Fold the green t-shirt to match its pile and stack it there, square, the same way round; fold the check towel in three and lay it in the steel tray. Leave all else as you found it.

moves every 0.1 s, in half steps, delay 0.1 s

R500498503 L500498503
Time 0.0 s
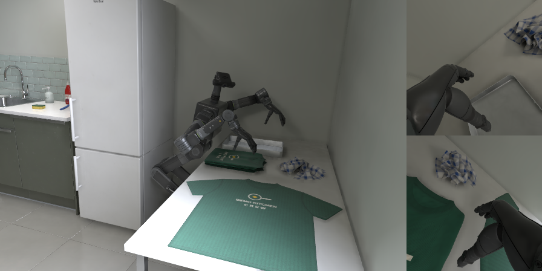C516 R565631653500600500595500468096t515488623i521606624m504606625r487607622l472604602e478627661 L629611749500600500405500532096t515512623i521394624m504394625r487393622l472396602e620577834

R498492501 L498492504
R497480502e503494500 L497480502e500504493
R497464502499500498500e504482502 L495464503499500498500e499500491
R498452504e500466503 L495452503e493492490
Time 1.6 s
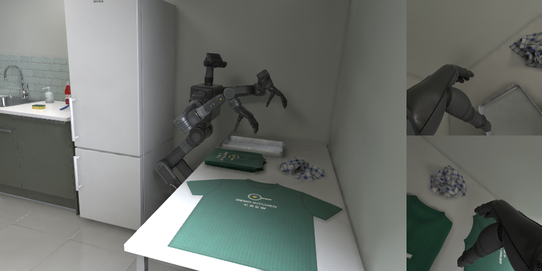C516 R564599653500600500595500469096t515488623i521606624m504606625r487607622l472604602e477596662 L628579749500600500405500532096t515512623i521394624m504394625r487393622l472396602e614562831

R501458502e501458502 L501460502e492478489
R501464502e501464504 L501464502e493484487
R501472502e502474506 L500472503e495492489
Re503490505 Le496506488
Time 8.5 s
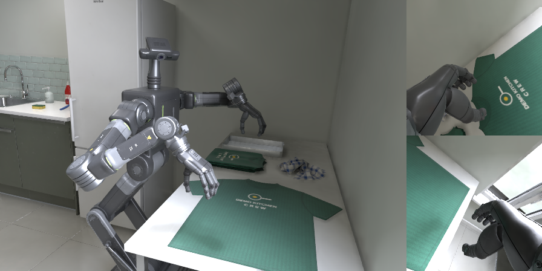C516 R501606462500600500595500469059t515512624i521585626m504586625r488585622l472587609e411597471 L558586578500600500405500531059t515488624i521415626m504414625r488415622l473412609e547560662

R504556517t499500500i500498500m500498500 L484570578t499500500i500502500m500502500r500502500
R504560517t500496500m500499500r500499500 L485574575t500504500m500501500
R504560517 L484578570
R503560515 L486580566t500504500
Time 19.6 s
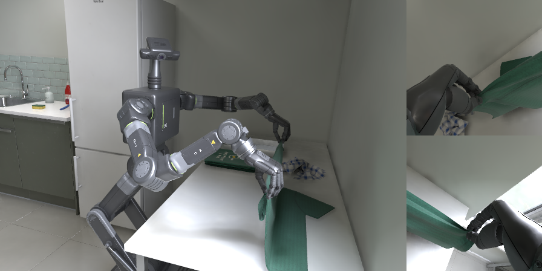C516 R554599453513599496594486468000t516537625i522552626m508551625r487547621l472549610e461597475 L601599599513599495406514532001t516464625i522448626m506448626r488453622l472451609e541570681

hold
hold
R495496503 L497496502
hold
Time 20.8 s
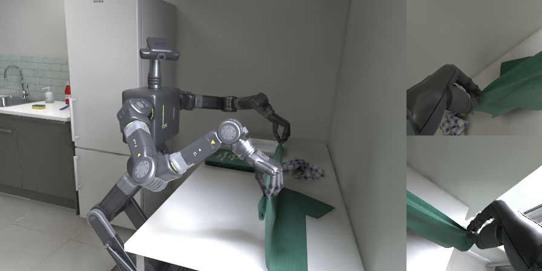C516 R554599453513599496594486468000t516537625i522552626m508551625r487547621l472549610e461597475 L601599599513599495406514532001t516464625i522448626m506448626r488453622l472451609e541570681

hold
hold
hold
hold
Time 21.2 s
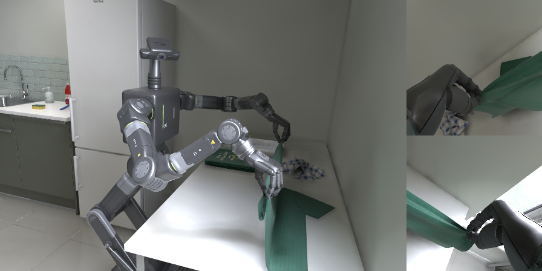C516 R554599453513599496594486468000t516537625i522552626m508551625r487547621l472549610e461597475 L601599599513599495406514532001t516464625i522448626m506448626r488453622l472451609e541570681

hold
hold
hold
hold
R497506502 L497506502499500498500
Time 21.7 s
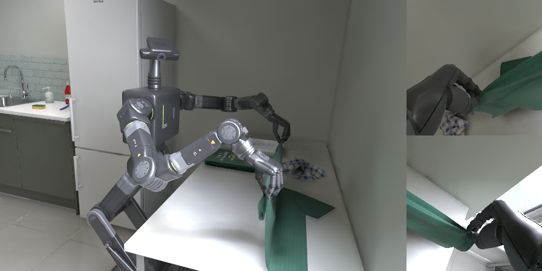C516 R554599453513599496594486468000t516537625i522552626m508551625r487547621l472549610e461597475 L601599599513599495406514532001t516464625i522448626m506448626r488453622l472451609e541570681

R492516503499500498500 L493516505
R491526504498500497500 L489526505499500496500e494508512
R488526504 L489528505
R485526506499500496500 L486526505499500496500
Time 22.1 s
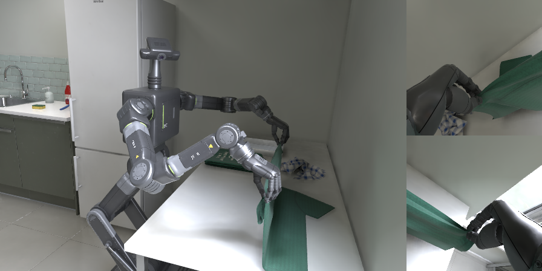C516 R553603454514599495594485469000t516537625i522552626m508551625r487547621l472549610e459600475 L600603599515599495407516532001t516464625i522448626m506448626r488453622l472451609e540571683

R482524506499500496500 L483526507498500497500
R477524509498500494500 L477524509498500497500
R471520511 L472520513498500497500
R462518512498500497500 L463518514498500494500
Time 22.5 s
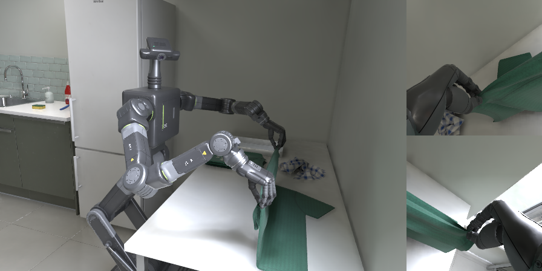C516 R550608455517598494593482469000t516537625i522552626m508551625r487547621l472549610e453604476 L598608600517598494407518532001t516464625i522448626m506448626r488453622l472451609e539573685

R459518515498500497500 L457518516498500494500
R454520515498500494500 L456520517498500494500
R454522515498500494500 L456522517499500496500
R457524516499500496500 L456526514499500496500
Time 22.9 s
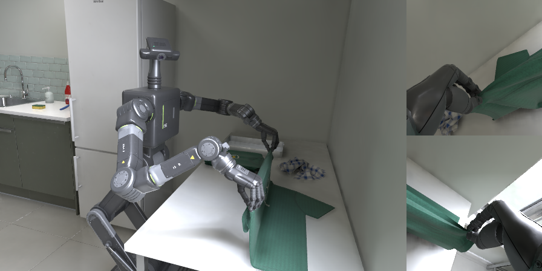C516 R543612457520598493593479469000t516537625i522552626m508551625r487547621l472549610e443608476 L590612603521598493408522532001t516464625i522448626m506448626r488453622l472451609e535576691

R459528515499500496500 L459528515
R460532513 L459532515498500497500e482508520
R459534515498500497500 L459534515
R460534513 L459536515498500497500
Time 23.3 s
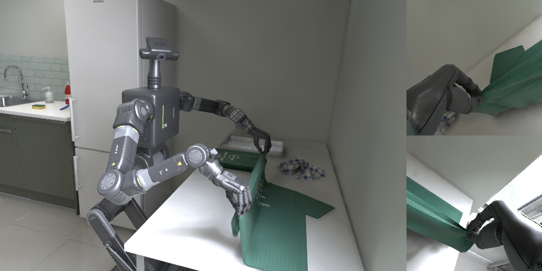C516 R534619460523597492592476469000t516537625i522552626m508551625r487547621l472549610e432612477 L581618606524597492408525531001t516464625i522448626m506448626r488453622l472451609e531579695

R459536515499500496500 L460538513499500496500
R460536513 L460538513
R463536514500500497500 L463536514500500497500
R476524507499500498500 L475524510499500498500
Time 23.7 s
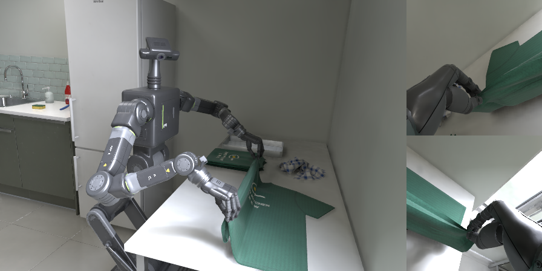C516 R527625462525596491591473469000t516537625i522552626m508552625r487547621l472549610e421615481 L575625608526596491409527531001t516464625i522448626m506448626r488453622l472451609e528582699

hold
hold
hold
hold
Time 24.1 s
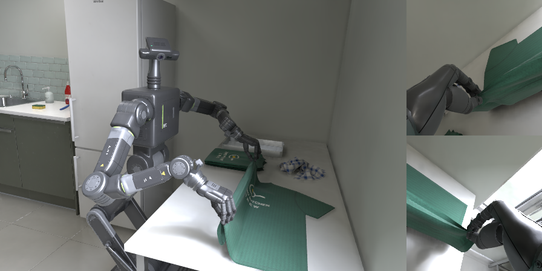C516 R524628463526596491591472469000t516537625i522552626m508552625r487547621l472549610e417616483 L571628609527596491409528531001t516464625i522448626m506448626r488453622l472451609e526583700

hold
hold
R501500502 L501500502
hold
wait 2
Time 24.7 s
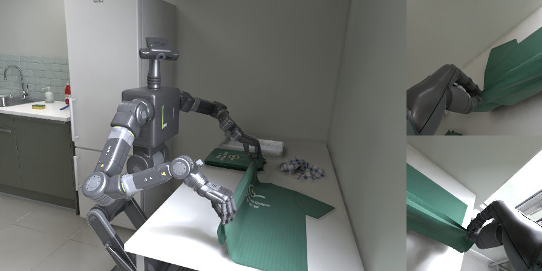C516 R524629463526596491591472469000t516537625i522552626m508552625r487547621l472549610e417617483 L572628609527596491409528531001t516464625i522448626m506448626r488453622l472451609e526583700

hold
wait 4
R485514506499500498500 L485514506499500498500
R470530509 L471530511499500496500
R460538513499500496500 L459540515
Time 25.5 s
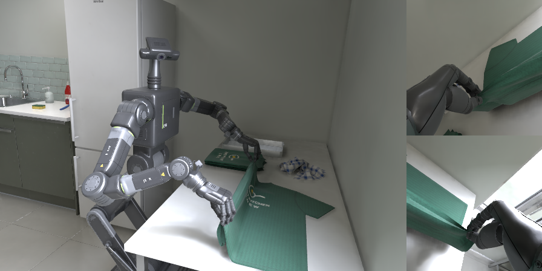C516 R523631464527596491591472469000t516537625i522552626m508552625r487547621l472549610e416617484 L570630610527596491409529531001t516464625i522448626m506448626r488453622l472451609e526584701

R459536515 L459538515499500496500
R460538513498500497500 L460538513498500497500
R463538514498500497500e455516540 L463538514498500497500
R464536511498500497500e456514541 L465536513498500497500
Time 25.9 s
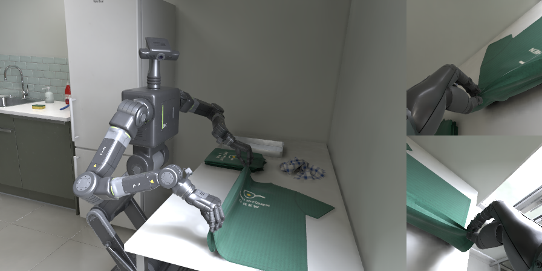C516 R515638466529595490590469469000t516537625i522552626m508552625r487547621l472549610e406620490 L562638612530595490410532531001t516464625i522448626m506448626r488453622l472451609e522587703

R463536514499498496500 L465536513499500496500
R465534513 L465536513e487512507
R467534512498500497500 L465536513500500497500
R468532510 L468532510498500497500
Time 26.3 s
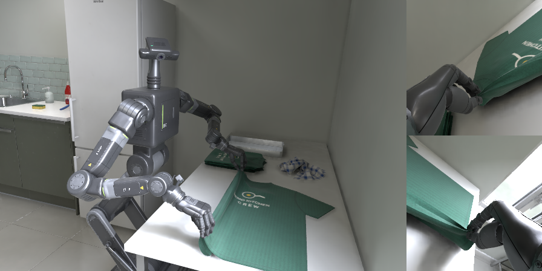C516 R509644469532594489589467470000t516537625i522553626m508552625r487547621l472549610e397622498 L556644614532594489411534530001t516464625i522448626m506448626r488453622l472451609e518591705

R468532510499500498500 L469532512
R470530509500500497500 L471530511499500498500
R473528510499500496500 L471528511500500497500
R473526510 L473524510499500496500
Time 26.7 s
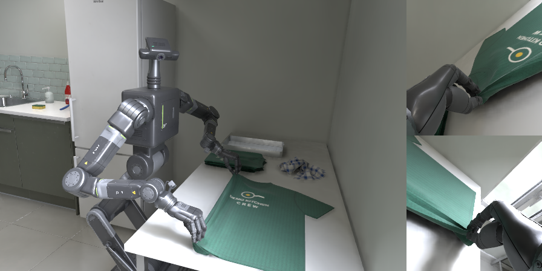C516 R502651471534593488588464470000t516537625i522553626m508552625r487547621l472549610e390622504 L549651617534593488412536530001t516464625i522448626m506448626r488453622l472451609e515593706

R474524509499500498500 L474524509
R476520507 L477522509
R479518508 L479518508
R480516507 L480516507
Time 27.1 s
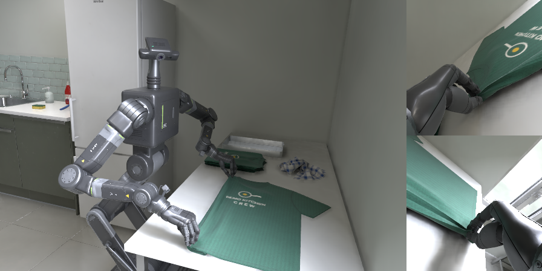C516 R496656473535593488588463470000t516537625i522553626m508552626r487547621l472549610e385620509 L544656619536593488412538530001t516464625i522448626m506448626r488453622l472451609e512596707

R483512504 L482514506
R490508503
hold
hold
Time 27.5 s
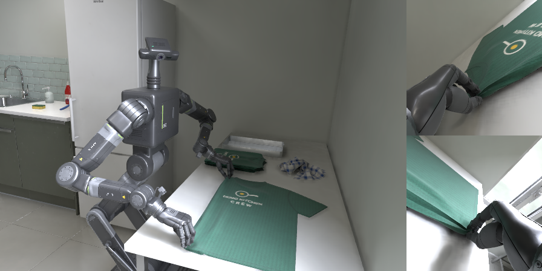C516 R493658474535593488588463470000t516537625i522553626m508552626r487547621l472549610e382619510 L540658620536593488412538530001t516464625i522448626m506448626r488453622l472451609e511597708

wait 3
R503502500 L502500499
hold
hold
R502500499 L503500500
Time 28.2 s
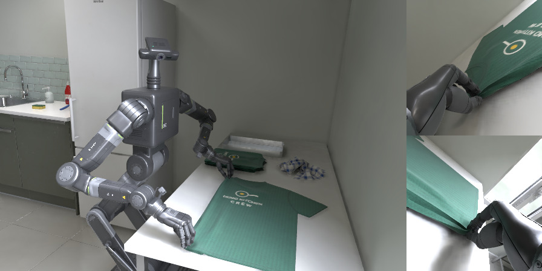C516 R493659474535593488588463470000t516537625i522553626m508552625r487547621l472549610e382619511 L541658619536593488412538530001t516464625i522448626m506448626r488453622l472451609e511597708

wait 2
Rt504536481i497477489m497490494r500502501l500502500 Lt504463481i497521490m499510494r500498500l499498500
Rt501517492i499495497m497500498r499512501l498509501 Lt501482492i499503498m498498498r499489501l498492501
Rt500494499i499512500m498513500r498524502l499520501 Lt499505499i499488500m498485500r499480500l499481501
Rt499484500i499517499m500517500r499521500l500521500 Lt499515500i499482499m498482500r500479500l500479500
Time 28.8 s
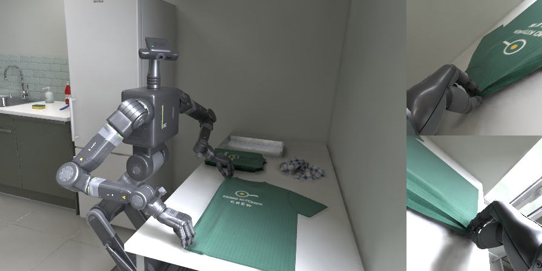C516 R493659474535593488588463470001t516538624i522555627m504554625r487553622l471554610e382619511 L541658619536593488412538530002t516462624i522445627m505444626r487447622l471446610e511597708

Rt499481501i499518498m500518500r501513499l501513499 Lt499519500i499483498m499484499l501486499
Ri500511499m499510500r502505499l502507499 Lt499513501i500489499m500492500r501493499l501493499
Rt500494500i500503500m500504500l501504499 Lt500504500i500497500m500498500l501496499
Ll501497500
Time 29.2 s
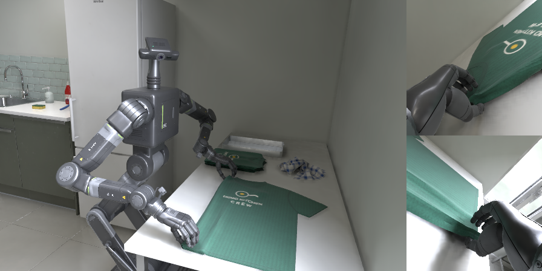C516 R493658474535593488588463470034t515523624i521573625m504572625r488571622l472572610e382619510 L541658619536593488412538530036t515479624i521428625m504427625r488429622l472428609e511597708

Rt500497501m500499500 Lt500499500m500501500
R503500500t500497501
hold
R502498499 L502498499
Rt500497501
R502498499
R503498500 L502496499
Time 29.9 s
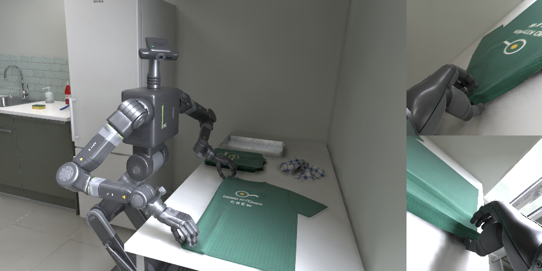C516 R493658473535593488588463470035t515522625i521572625m504571625r488572622l472574609e382619510 L541658619536593488412538530034t515478624i521428625m504428625r488428621l472426609e511597708

R503496500
R500494500 L501494502
R500490500502500503500 L498492501501500504500
R498486501502500506500t500501499 L498488501502500506500
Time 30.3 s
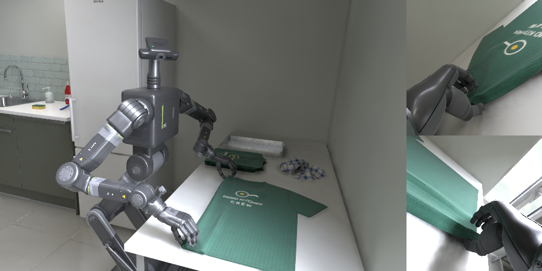C516 R493657474535593488588463470036t515520625i521572625m504571625r488572622l472574609e382619510 L541657620535593488412537530034t515478624i521428625m504428625r488428621l472426609e511597708

R498482501502500506500t500502499 L498484501503500508500
R500480500501500509500 L503480500504500509500
R504478499504500512500 L504476499504500512500e514478500
R510474497505500514500 L509474496505500514500
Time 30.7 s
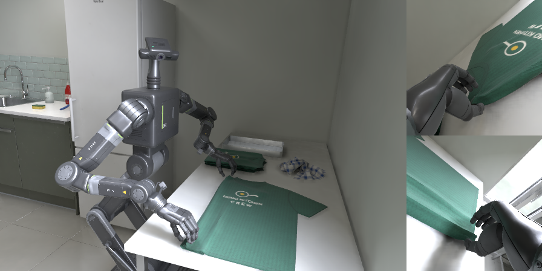C516 R493654474530595490590469470035t515522624i521572625m504571625r488572622l472574609e382618508 L540654620530595490410532531034t515478624i521428625m504428625r488428621l472426609e511595708

R514470495506500515500 L512470496505500514500
R515466494506500515500 L517468496505500514500
R518462494503500515500 L519464496503500515500
R517470496504500512500 L518470494504500512500
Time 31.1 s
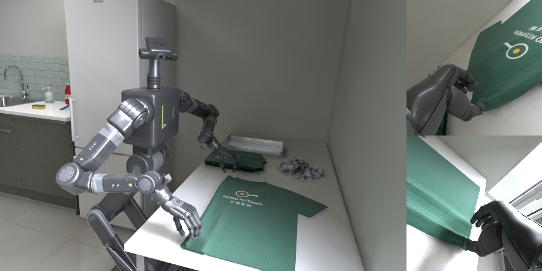C516 R494648473520598493592479468035t515522624i521572625m504571625r488572622l472574609e386616501 L542648619521597493408522532034t515478624i521429625m504428625r488428621l472426609e514591708

hold
R504496499 L503496498
hold
hold
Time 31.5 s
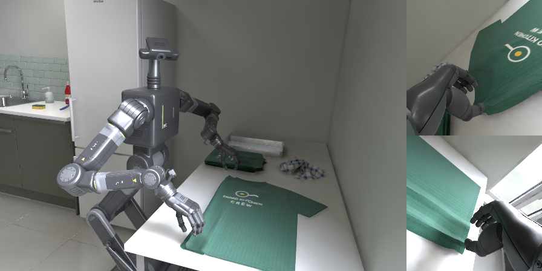C516 R496646473516599494593483468035t515522624i521572625m504571625r488572622l472574609e390615496 L543645619517598494407518532034t515478624i521429625m504428625r488428621l472426609e516588708

hold
R515500497 L515500497500500503500
R529500492500500503500 L529500492
R541498485501500504500 L543498489501500504500
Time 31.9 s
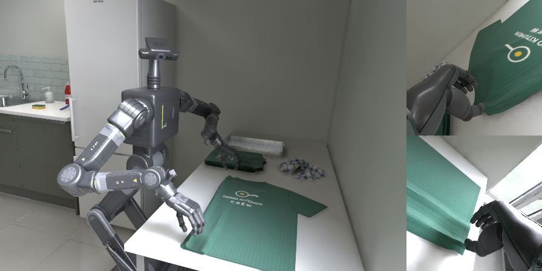C516 R497646472516599494593483468035t515522624i521572625m504571625r488572622l472574609e390615496 L544645618516598494407517532034t515478624i521429625m504428625r488428621l472426609e517588708

R546500485 L548500485
R550500484502500503500 L553498484501500504500
R554500483502500506500 L554500483502500506500
R559498483502500506500 L562500483e527494476
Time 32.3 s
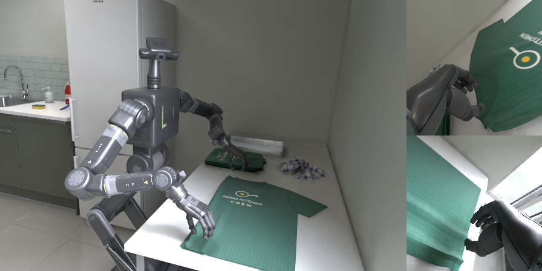C516 R505646470514599495594486468035t515522624i521572625m504571625r488572622l472574609e399616490 L552646616514599495406515532034t515478624i521429625m504428625r488428621l472426609e520588705

R563500482502500506500 L566502482503500505500
R565502481502500506500 L568500481502500506500
R568500478502500506500 L569500480502500506500
R568500478501500504500 L569500480502500506500
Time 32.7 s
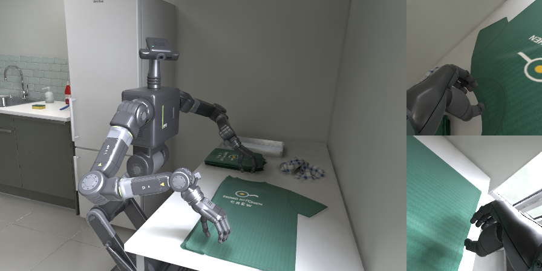C516 R518646465508600497594491468035t515522624i521572625m504571625r488572622l472574609e413616484 L566646612509599497406510532034t515478624i521429625m504428625r488428621l472426609e525587700

R566502480501500504500 L569502480502500506500
R569504480502500506500 L569500480501498504500
R571504479 L571504479501500504500e528496460
R574506479501500504500 L574508479501500504500
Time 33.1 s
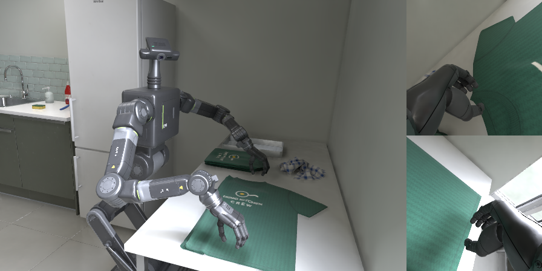C516 R530647461505600498595495468035t515522624i521572625m504571625r488572622l472574609e429616481 L578646608506600498405506532034t515478624i521429625m504428625r488428621l472426609e530588693

R573512478501500504500 L575512478502500503500
R571516479 L571516479502500503500
R563520482501500502500 L565518481501500502500
R550522487501500502500 L554522486500500503500
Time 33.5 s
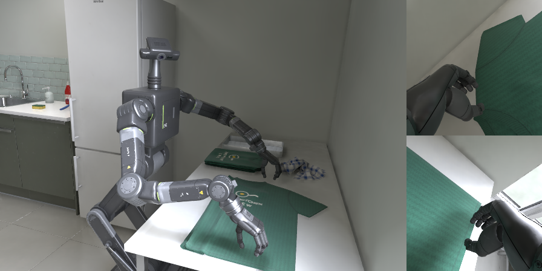C516 R546650456501600499595499468035t515522624i521572625m504571625r488572622l472574609e446616483 L594650603502600499405502532034t515478624i521429625m504428625r488428621l472426609e536588683

R536522489500500503500 L539526489
R524526493 L525528494501500502500
R517530496 L515534497
R509534499 L509536499e501510484
